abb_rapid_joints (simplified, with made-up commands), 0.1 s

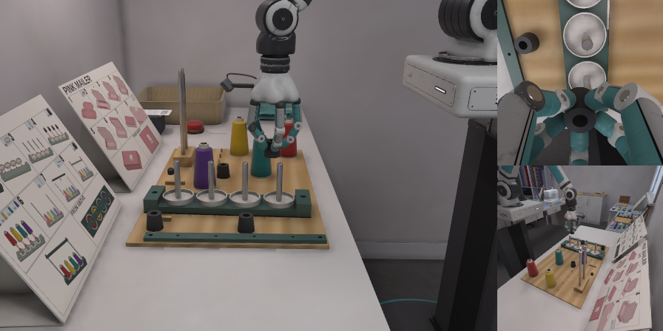R joints -14 26 119 0 34 165, 501 115 174, 1 1 -100, -87 -49 -1, 25, tips 0 -21 146, 20 -6 146, 12 17 147, -13 17 146, -20 -6 146. Torso joints 729. Base. Camera 562 1058 471, -1 -94 -35, -100 1 1
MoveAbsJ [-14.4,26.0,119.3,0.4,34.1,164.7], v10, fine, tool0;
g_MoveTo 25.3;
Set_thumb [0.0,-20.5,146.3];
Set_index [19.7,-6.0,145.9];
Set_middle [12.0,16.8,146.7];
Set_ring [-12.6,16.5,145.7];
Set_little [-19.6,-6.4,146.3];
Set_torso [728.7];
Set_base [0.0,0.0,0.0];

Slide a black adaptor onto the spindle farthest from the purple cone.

MoveAbsJ [-14.0,26.1,122.3,0.3,31.4,164.3], v200, fine, tool0;
g_MoveTo 10.8;
Set_thumb [0.0,-10.5,141.3];
Set_index [5.8,-2.7,139.0];
Set_middle [2.8,3.3,138.4];
Set_ring [-4.0,4.7,138.5];
Set_little [-5.5,-0.8,138.3];
Set_base [-0.1,0.1,0.0];
